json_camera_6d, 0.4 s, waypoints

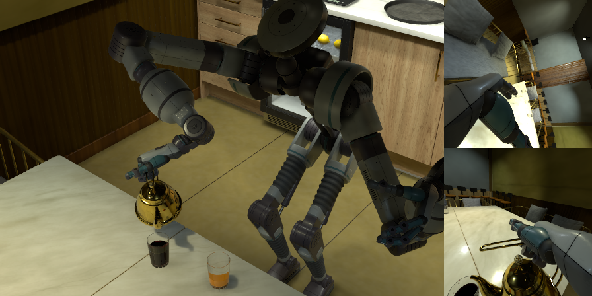R -234 135 1874, -22 97 11, -98 -22 -2, 0, tips 84 117 99, 33 58 73, 7 55 67. L 383 149 1454, -99 -3 -13, -6 -82 58, 119, tips 21 13 152, 30 -130 154, 6 -130 154. Camera 2050, -2 -84 -54
{"right": {"position": [-0.234, 0.135, 1.874], "rotation": [-0.007, 0.112, -0.994, -0.975, -0.220, -0.018], "gripper": 0.000, "thumb": [0.084, 0.117, 0.099], "index": [0.033, 0.058, 0.073], "middle": [0.007, 0.055, 0.067]}, "left": {"position": [0.383, 0.149, 1.454], "rotation": [0.123, -0.578, -0.806, -0.057, -0.815, 0.576], "gripper": 0.119, "thumb": [0.021, 0.013, 0.152], "index": [0.030, -0.130, 0.154], "middle": [0.006, -0.130, 0.154]}}

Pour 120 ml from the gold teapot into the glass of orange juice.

{"right": {"position": [-0.231, 0.133, 1.871], "rotation": [0.002, 0.181, -0.983, -0.976, -0.213, -0.042], "gripper": 0.000, "thumb": [0.084, 0.118, 0.099], "index": [0.033, 0.060, 0.071], "middle": [0.007, 0.057, 0.067]}, "left": {"position": [0.384, 0.149, 1.454], "rotation": [0.124, -0.579, -0.806, -0.057, -0.815, 0.576], "gripper": 0.119, "thumb": [0.021, 0.013, 0.152], "index": [0.030, -0.130, 0.154], "middle": [0.006, -0.130, 0.154]}}
